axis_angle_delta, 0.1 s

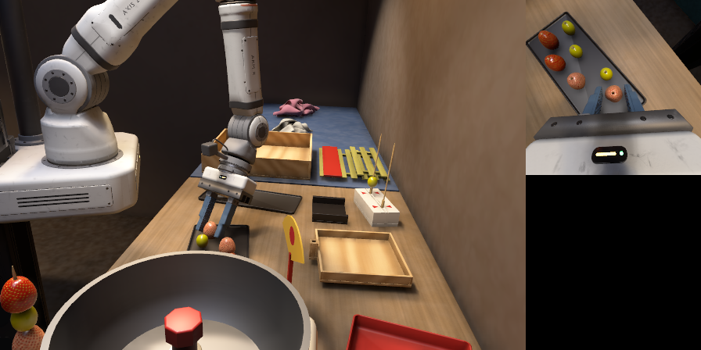R 314 -187 24, -43 -37 -82, -65 76 0, 40. Camera 222 -904 411, 25 90 -35, 97 -26 3

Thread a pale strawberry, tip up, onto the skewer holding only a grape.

position: 0.0 0.0 0.0; rotation: -0.36 0.11 0.93 0.1
